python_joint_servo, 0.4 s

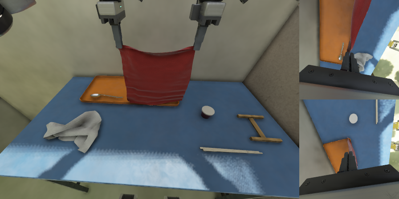R joints 112 20 -94 57 106 -104 -51, 544 -146 317, -1 1 -100, -100 1 1, 2. L joints 112 17 -94 54 -74 104 -53, 549 133 318, -1 0 -100, -100 1 1, 2. Torso joints 391. Base. Camera 121 4 466, 70 3 -71, 4 -100 0
right.servo_j([1.951, 0.347, -1.635, 0.996, 1.849, -1.822, -0.886])
right.gripper.move(0.002)
left.servo_j([1.952, 0.296, -1.645, 0.940, -1.288, 1.819, -0.919])
left.gripper.move(0.002)
torso.move(0.391)
base.move(0.000, 0.000, 0.000)

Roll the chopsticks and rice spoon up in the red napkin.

right.servo_j([1.933, 0.405, -1.682, 1.128, 1.861, -1.741, -0.826])
right.gripper.move(0.000)
left.servo_j([1.919, 0.358, -1.664, 1.080, -1.297, 1.752, -0.851])
left.gripper.move(0.005)
